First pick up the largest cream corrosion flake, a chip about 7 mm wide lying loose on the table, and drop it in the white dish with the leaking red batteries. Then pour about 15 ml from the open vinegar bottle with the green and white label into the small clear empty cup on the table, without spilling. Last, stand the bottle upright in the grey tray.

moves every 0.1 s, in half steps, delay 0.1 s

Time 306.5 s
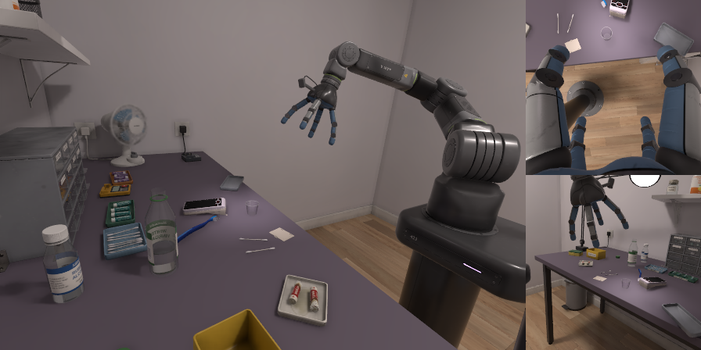C518 R539525462462591485533528590150t500414647i586500647m500586647r414500647e650494475

hold
Ri503500499r497500499
Ri511500495r489500495
Ri517500491r483500491
Ri519500489r481500489
Ri517500489r483500489
Ri512500491r488500491
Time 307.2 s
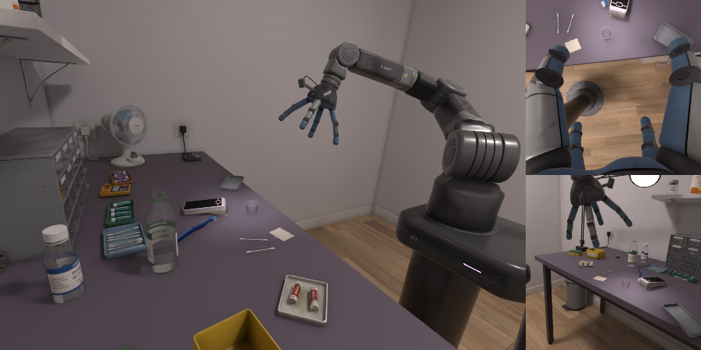C518 R539525462462591485534528590150t500414647i600500639m500586647r400500639e650494475

Ri509500493r491500493
hold
Rt500501500
R494502498496508498500t500506500m500494500
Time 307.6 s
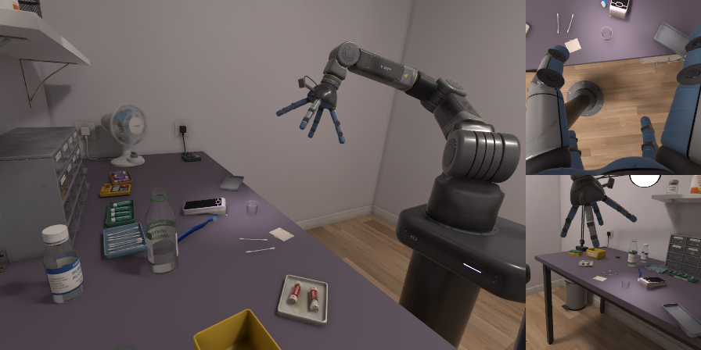C518 R539525462462591485534528590150t500414647i614500630m500586647r386500630e650494475

R486506493492522496500t500511500m500489500
R473512486485542489500t500512500m500489500
R459518480479560485500t500510500m500490500
R447524475473574482500t500507500m500489500
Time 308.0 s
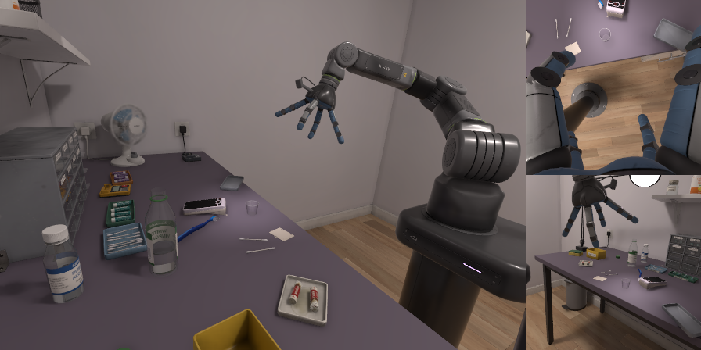C518 R537526462463592485543531585135t500424647i615500629m500576647r385500629e649491474

R443526473471584480500t500505500m500489500
R441528473469588480500t500505500m500489500
R440530470469590480500t500506500m500489500
R440534472471592480500t500507500m500489500
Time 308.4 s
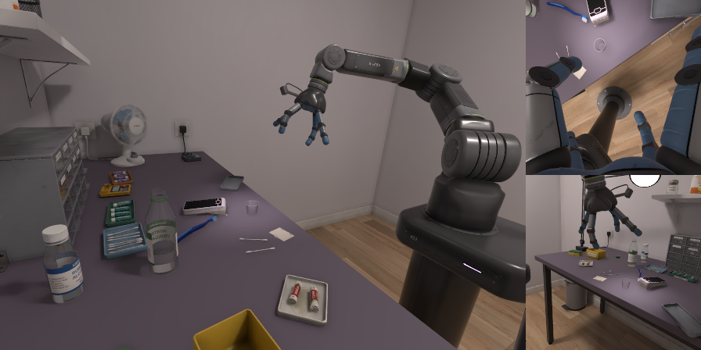C518 R528530457467594486577535553115t500433647i615500629m500563647r385500629e640483471

R440538470473592480500t500508500m500489500
R440542470473594480500t500508500m500489500
R440546470473594480500t500508500m500488498
R440548472475594481500t500507500m500488494
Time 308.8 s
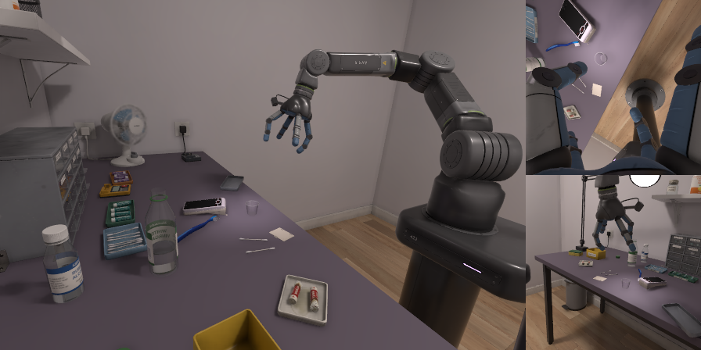C518 R519536453471595487596529502093t500442647i615500629m500551647r385500629e628475466

R440548472475594481500t500507500m500488490
R440550472477594481500t500510499m500488488
R440554470479594481500t500512495m500489491
R440558470481594481500t500512491m500489495
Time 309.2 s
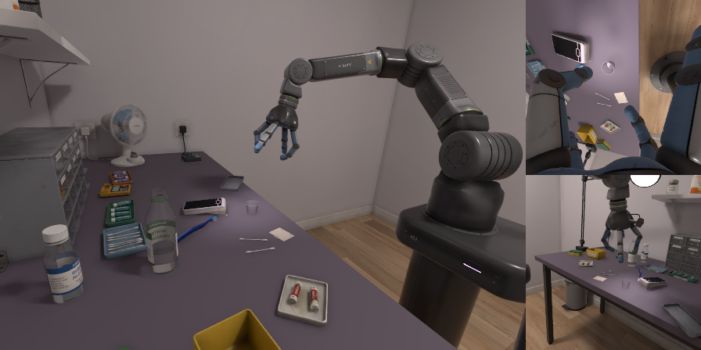C518 R509544448476596488585515449068t500451647i615500629m500535638r385500629e615472461

R440560470481594481500t500511489m500490498
R440560472481596481500t500512490m500488499
R440560470481596481500t500510494m500488500e417530481
R440562470483596481500t500508497m500495500e419538483
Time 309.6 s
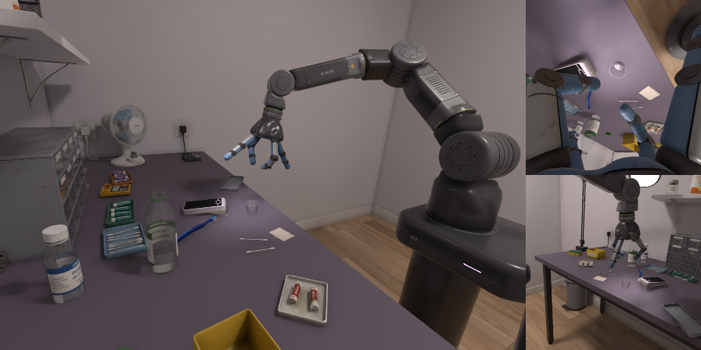C518 R499554443480597489548499412040t500467635i615500629m500523633r385500629e601473456

R440562470485596481500t500505499m500495500e420550489
R440562470487596481500t500504500e421554485
R440562470489596481500t500504500e423560485
R441560473489594483500t500506500e425560480
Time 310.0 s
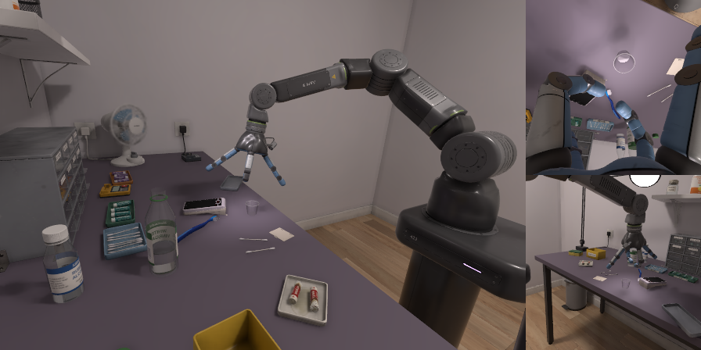C518 R489563439485598489495488401024t500475633i615500629m500516633r385500629e587481454

R445558473491590483500t500506500e431564482
R453550477493576486500t500505500
R463540482493560490500t500505500
R477526489496540494500t500501499m500498498
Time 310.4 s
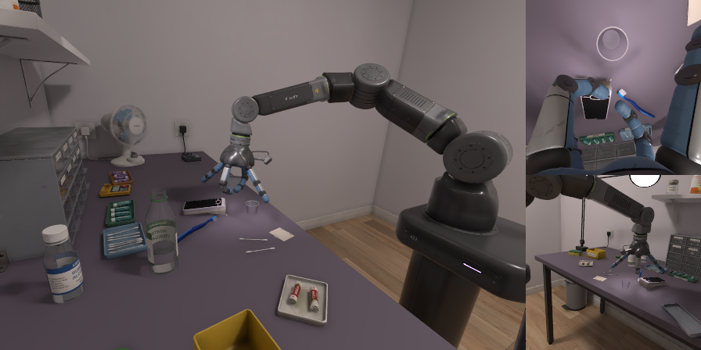C518 R480573434490599490447486416017t500482633i615500629m500514633r385500629e576491451

Rt500502498i497500503m500495497r503500503
R494504496t500500499i499500500m500499499r501500500
Rt500502501i500500499m500502501r500500499
Ri502500498r498500498
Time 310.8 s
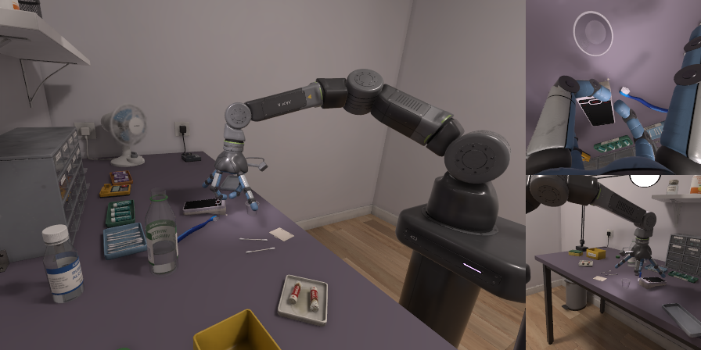C518 R478576433491599490433486427011t500484631i613500631m500512631r387500631e572494449

hold
R500504500
R500520500
R502538500
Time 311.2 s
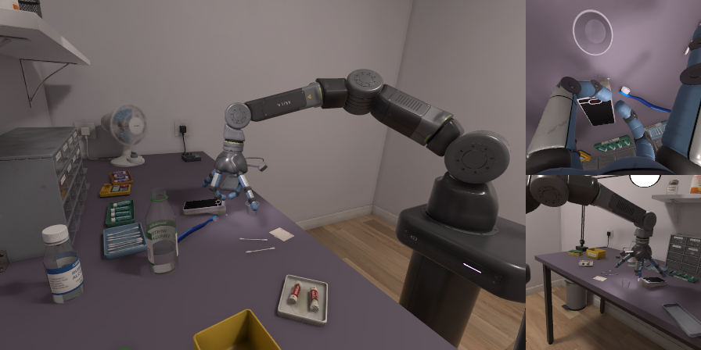C518 R477576433490599490433486427013t500486633i615500629m500514632r385500629e572494449

R502554500
R502560500
R502554500
R500544500
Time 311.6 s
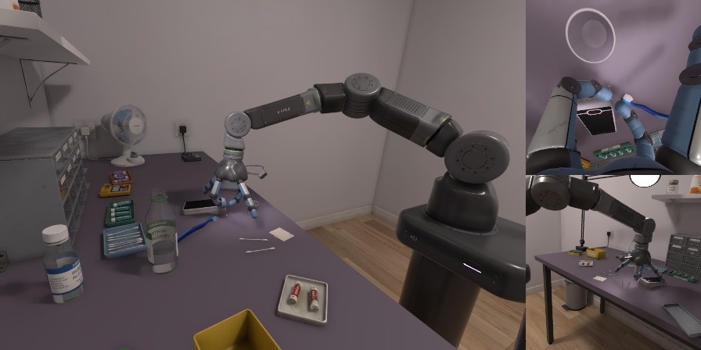C518 R478583433491599490433486427013t500486633i615500629m500515632r385500629e571497450

R500532502
R498524502
R498516502
hold
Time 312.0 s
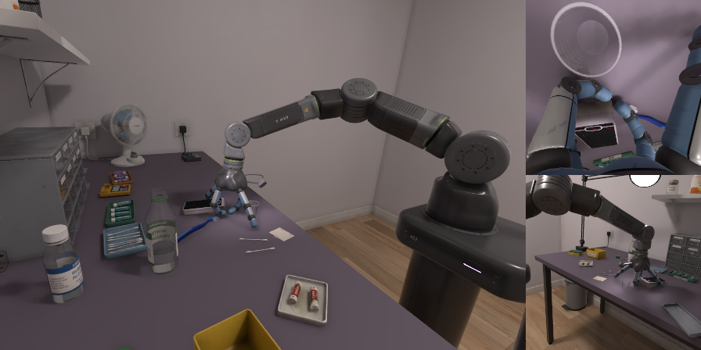C518 R478590433491599490433486427013t500486633i615500629m500515632r385500629e570500450

Rt500499501
hold
Rt500498502
hold
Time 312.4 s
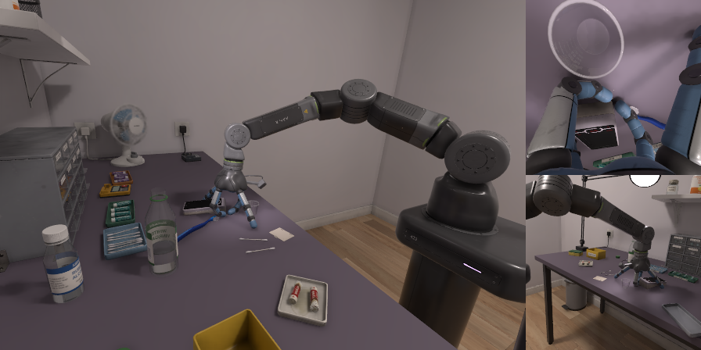C518 R477590433490599490433486427011t500487631i615500629m500514632r385500629e570500450

R500502500m500500501
R496500502t500497502
R492498506t500497503
R487498509m499500501
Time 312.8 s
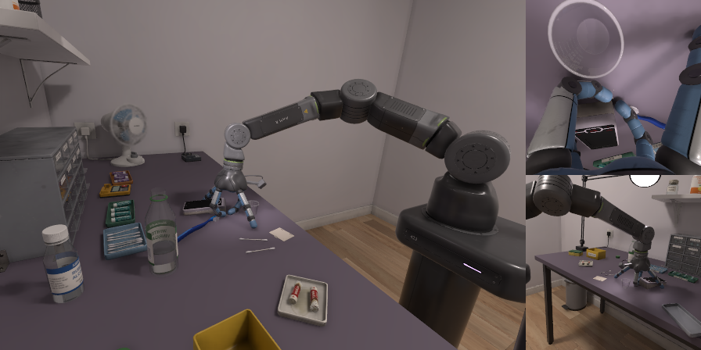C518 R477590433490599490433486427012t500486632i615500629m500514633r385500629e570501450

R487500509
Rt500498502m500500499
R500502502m500500499
R506502496
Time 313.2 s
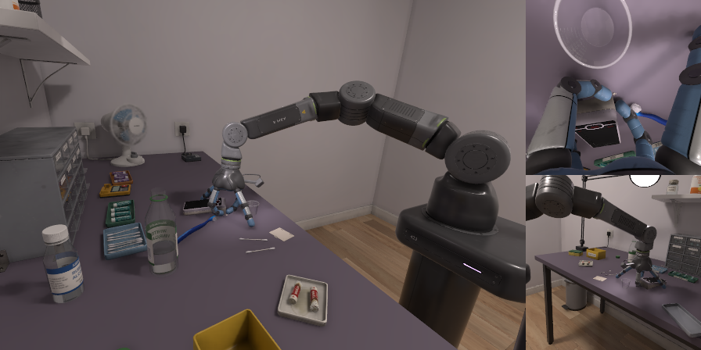C518 R475590434490599490433486427013t500485633i615500629m500514633r385500629e569502450

R508504494
Rt500499501
R504506496t500505500m500495500
R502508498
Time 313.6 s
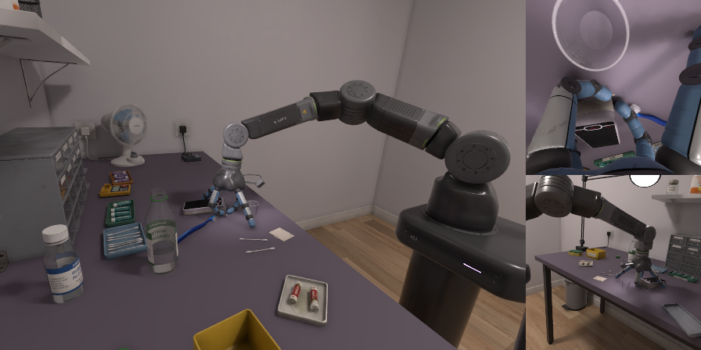C518 R476590434490599490433486427013t500485633i615500629m500514632r385500629e569501450

Rt500505500m500495500
Rt500504501m500495500
Rt500504501m500495500
Rt500504501m500495500
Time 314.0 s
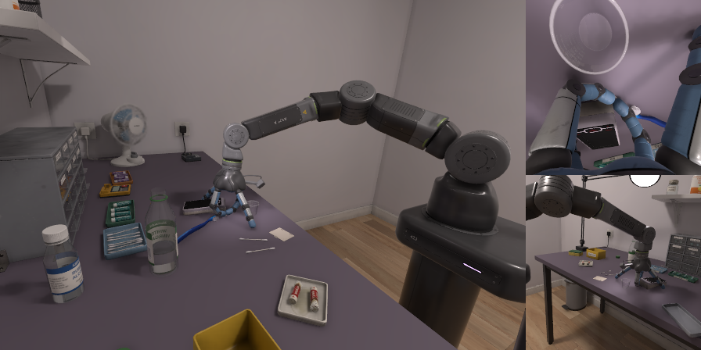C518 R476590434490599490433487427001t500492631i615500629m500509633r385500629e569501450

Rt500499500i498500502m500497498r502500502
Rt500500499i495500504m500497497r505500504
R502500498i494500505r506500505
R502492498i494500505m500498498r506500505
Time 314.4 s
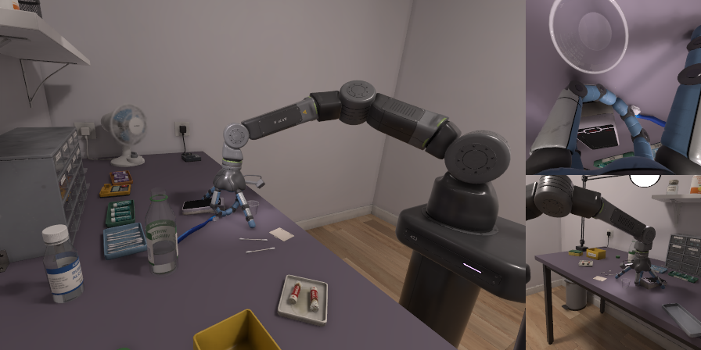C518 R476590434490599490433486427000t500493632i613500630m500508633r387500630e569501450

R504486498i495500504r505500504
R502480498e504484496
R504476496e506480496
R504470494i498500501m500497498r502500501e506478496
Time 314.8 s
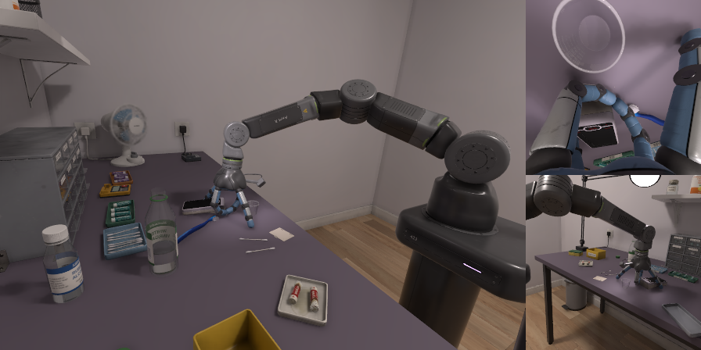C518 R477589433491599490433486427000t500493632i607500635m500508633r393500635e570500450

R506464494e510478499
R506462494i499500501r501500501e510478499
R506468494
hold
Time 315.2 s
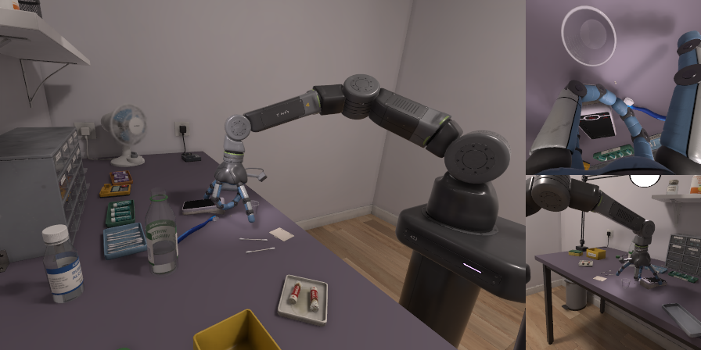C518 R478583433490599490433486427000t500493632i605500636m500507632r395500636e571497450

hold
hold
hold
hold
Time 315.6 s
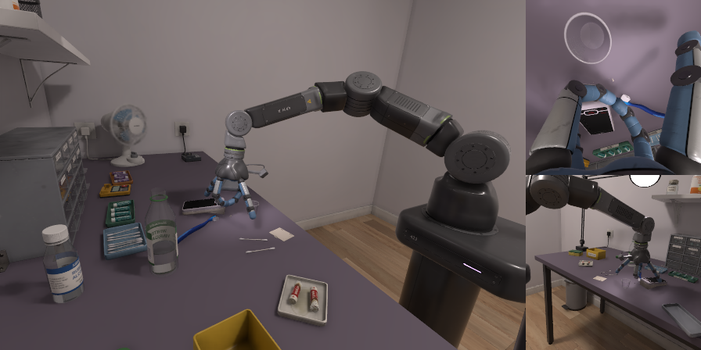C518 R478581432490599490433486427000t500493632i605500637m500507632r395500637e572495450

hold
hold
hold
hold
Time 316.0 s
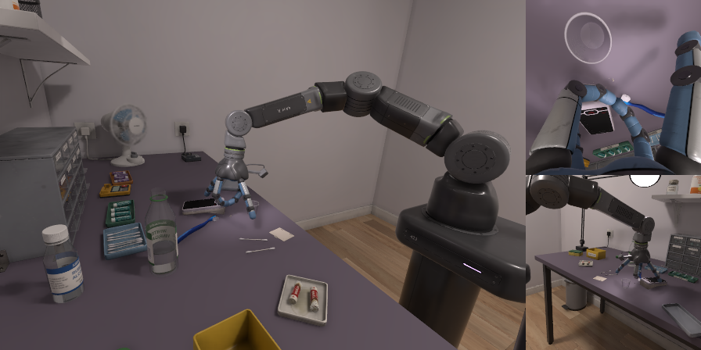C518 R478581432490599490433486427000t500493632i605500637m500507632r395500637e572495450

R500498500502492498500i501500499m500499499r499500499
R502494500504480498500t500497501i504500497m500502500r496500497
R502492498510464497500t500493501i508500494m500506500r492500494
R504492496512452495500t500492501i509500493m500508500r491500493
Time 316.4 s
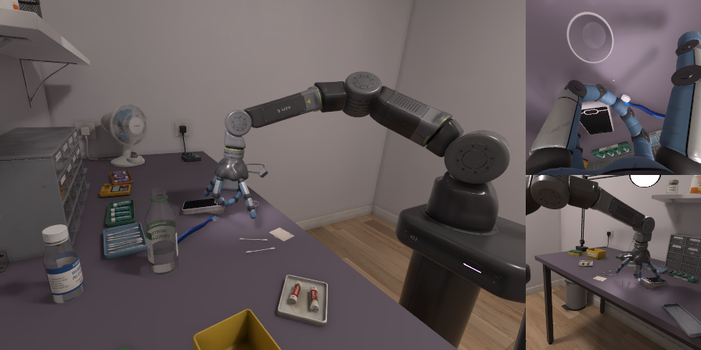C518 R478581432491599491435487425000t500493632i606500636m500507632r394500636e571496449

R504494494516442495500
R504496496518436493500
R504500496520432493500e487498481
R504506496518432493500e487498481
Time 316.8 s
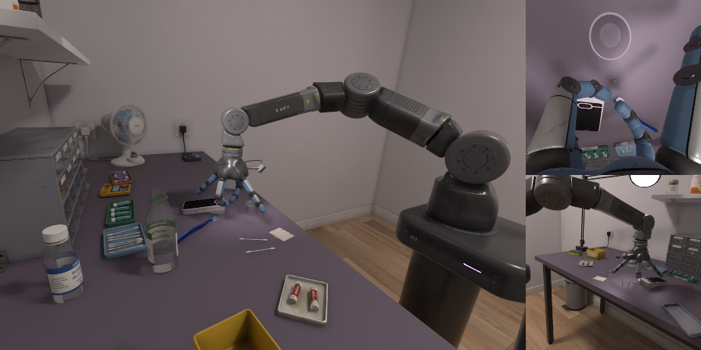C518 R479580432496600497460496408013t500485633i614500630m500515632r386500630e570496447

R504512496518438495500
R504516496516444495500
R502516496512456497500
R502514498510466497500
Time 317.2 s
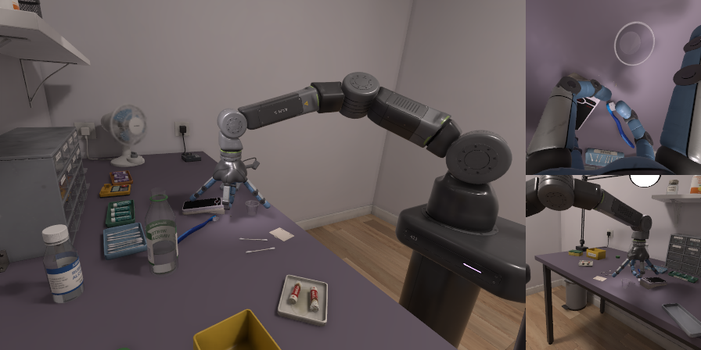C518 R480581431499600506495506400014t500485633i614500630m500515632r386500630e568496445

R500510500
hold
hold
hold
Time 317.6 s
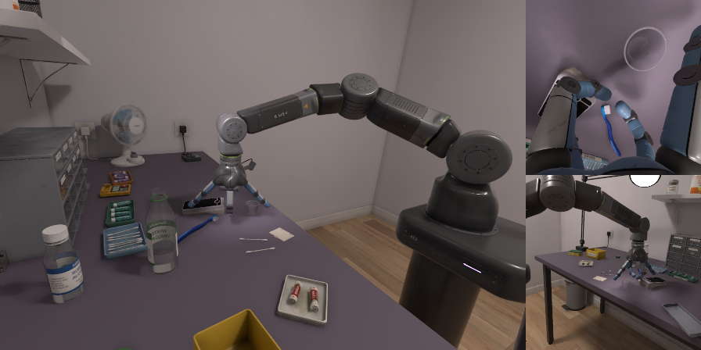C518 R480583431499599510510510401014t500485633i614500630m500515632r386500630e567497444

R500512500
R502524500
R502534500
R502534500
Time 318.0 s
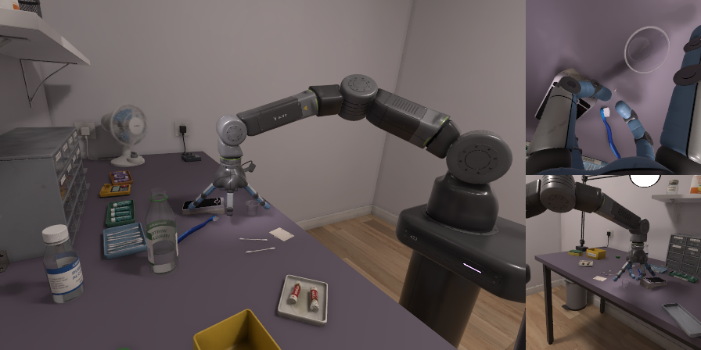C518 R480585431499599510510511401014t500485633i614500630m500515632r386500630e567498444

R500530500
R500524498
hold
R500506500
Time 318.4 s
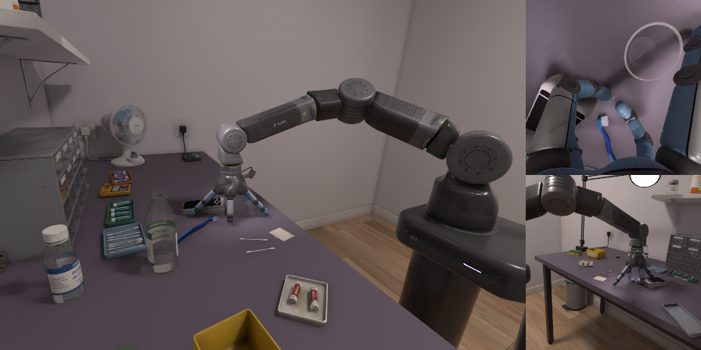C518 R480590431499599510510511401014t500485633i614500630m500515632r386500630e566500445

Rm500500501
Rt500505500m500496501
R500504500
Rt500505500m500496501
Rt500505500m500496501
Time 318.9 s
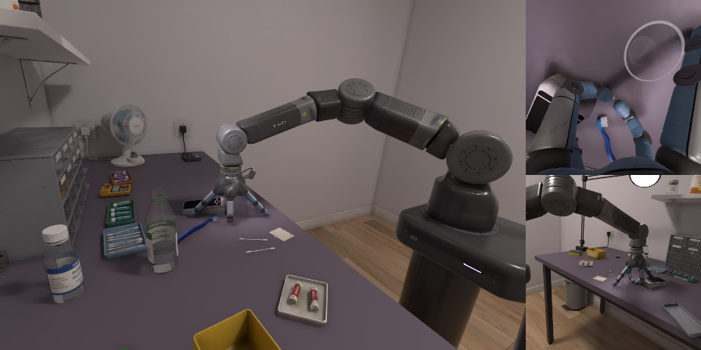C518 R480590431499599510510510401006t500489633i614500630m500511632r386500630e566500445

Rt500505500m500497501
Rt500505500m500497501
Rm500496501
Rt500501499m500499500
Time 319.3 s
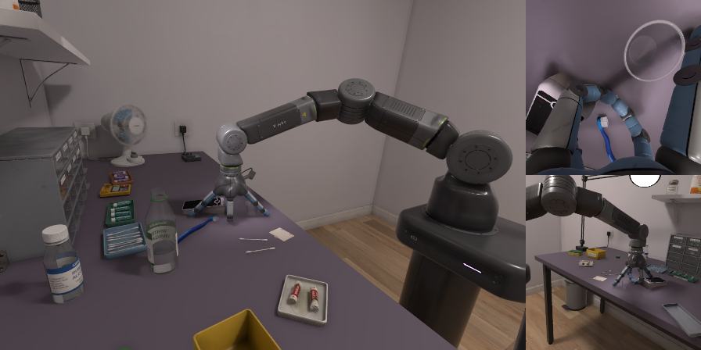C518 R480590431499599510510511401000t500495633i614500630m500507632r386500630e566501445

Rt500502499i498500502m500498499r502500502
Ri497500503r503500503
Ri496500503r504500503
hold
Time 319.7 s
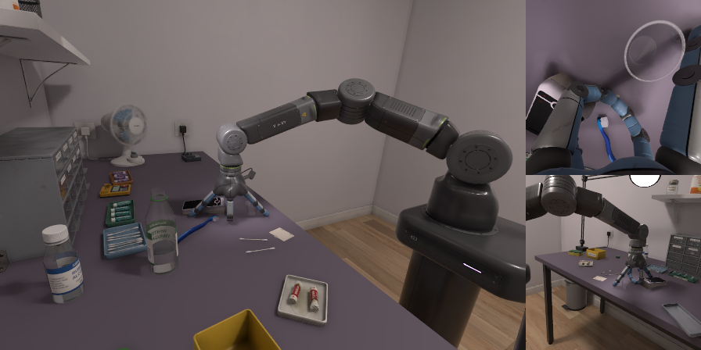C518 R480590431499599511510511401000t500495632i612500632m500506632r388500632e566501445

R500500500i498500502r502500502
R500494500i495500503r504500503
R500486500i495500504r505500504
R500480500i497500502r503500502
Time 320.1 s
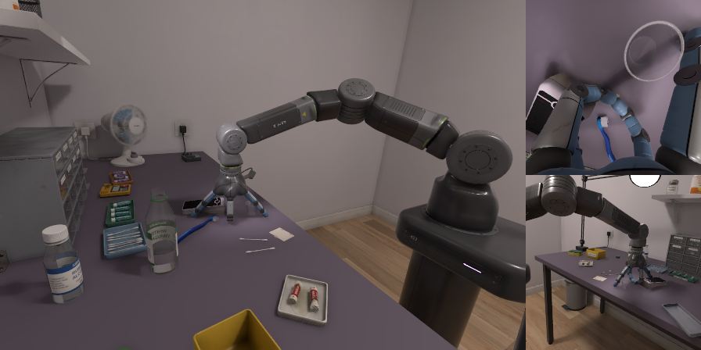C518 R480590431499599511510511401000t500495633i608500634m500507632r391500634e566500445

R500474500i498500502r502500501
R500468500r501500501
R500464500r501500501e506480494
R500460500i500500499
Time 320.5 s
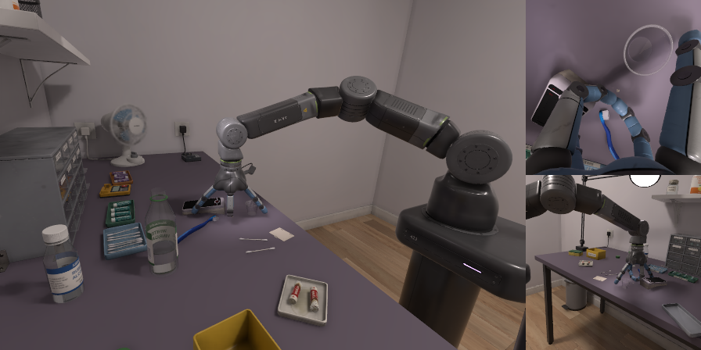C518 R480586431499599511510511401000t500495633i606500636m500507632r394500636e567499445

R500466500i502500498r500500499
Ri501500499r499500499
Ri499500500r501500500
Ri498500501r501500500
